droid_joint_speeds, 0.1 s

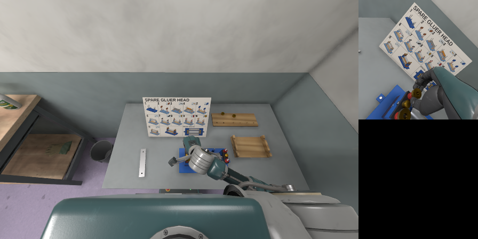R joints -2 38 -53 136 -10 -80 54, 306 -47 163, 0 1 -100, 98 17 0, 18, tips 16 30 124, 23 62 125, 6 63 124, -10 42 57, -22 41 52. Torso joints 890. Base. Head 0 60. Camera 118 -5 795, 51 0 -86, 0 -100 0

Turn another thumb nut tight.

[-0.07, -0.34, -0.02, -0.11, -0.45, -0.52, 0.51, 0.81, -0.005, -0.042, 0.010, 0.003, 0.025, 0.005, 0.000, 0.025, 0.006, 0.000, 0.003, 0.009, 0.000, 0.000, 0.000, 0.003, 0.000, 0.000, 0.00, 0.00, 0.00]
